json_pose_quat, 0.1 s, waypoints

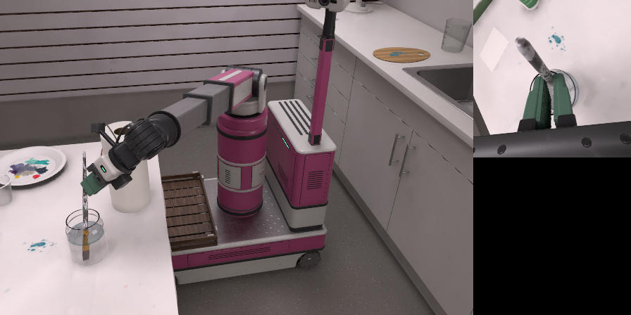R 496 821 180, 72 -14 -68, -49 -79 -37, 8. Camera 356 1716 803, -19 -82 -54, -98 21 2
{"arm": {"position": [0.496, 0.821, 0.180], "rotation": [0.067, -0.858, 0.318, -0.397], "gripper": 0.008}}

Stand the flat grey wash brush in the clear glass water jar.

{"arm": {"position": [0.497, 0.821, 0.180], "rotation": [0.072, -0.858, 0.322, -0.395], "gripper": 0.000}}
